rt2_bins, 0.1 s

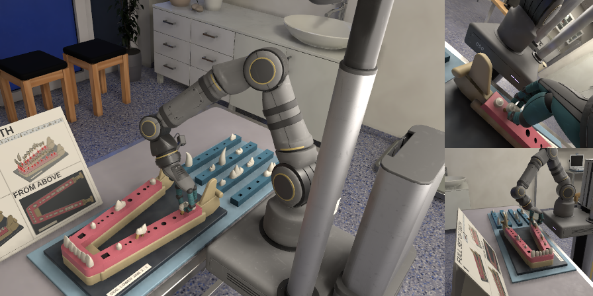R 304 123 913, 1 0 -100, -99 12 -1, 14, tips 12 25 104, 21 51 106, 5 53 105. Base. Camera -247 708 1608, 51 -67 -54, -77 -64 7

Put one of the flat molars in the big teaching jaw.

0 128 127 126 128 128 128 255 128 128 128 128 128 128 128 128 128 128 128 128
